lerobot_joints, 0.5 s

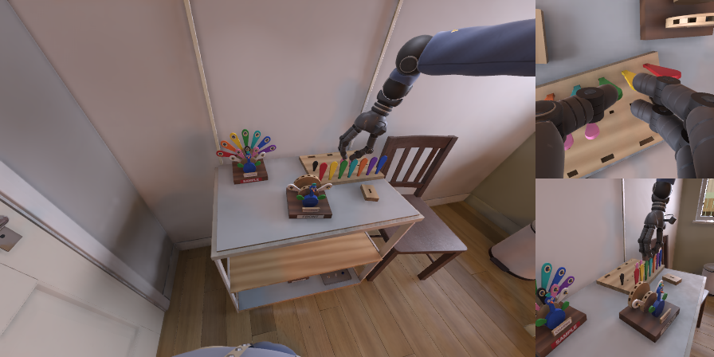R joints 123 41 -122 97 -65 37 56, 789 -225 931, -9 30 -95, -3 95 31, 13, tips 0 -19 176, 15 17 178, -15 18 178. Torso joints 512. Base. Camera 140 7 1336, 74 12 -66, 15 -99 0
{"j1.pos": 122.5, "j2.pos": 41.1, "j3.pos": -121.8, "j4.pos": 97.2, "j5.pos": -64.8, "j6.pos": 36.6, "j7.pos": 55.9, "grip.pos": 9, "thumb_x.pos": 0.0, "thumb_y.pos": -18.6, "thumb_z.pos": 176.1, "index_x.pos": 15.2, "index_y.pos": 17.2, "index_z.pos": 177.9, "middle_x.pos": -15.2, "middle_y.pos": 17.6, "middle_z.pos": 178.0, "t1.pos": 512.0, "forward.pos": 0.0, "left.pos": 0.0, "turn_left.pos": 0.0}

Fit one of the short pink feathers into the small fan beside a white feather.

{"j1.pos": 121.3, "j2.pos": 29.5, "j3.pos": -123.8, "j4.pos": 88.8, "j5.pos": -74.3, "j6.pos": 29.1, "j7.pos": 92.5, "grip.pos": 9, "thumb_x.pos": 0.0, "thumb_y.pos": -18.6, "thumb_z.pos": 176.1, "index_x.pos": 15.2, "index_y.pos": 16.9, "index_z.pos": 177.8, "middle_x.pos": -15.2, "middle_y.pos": 17.2, "middle_z.pos": 177.9, "t1.pos": 511.5, "forward.pos": 0.0, "left.pos": 0.1, "turn_left.pos": 0.0}
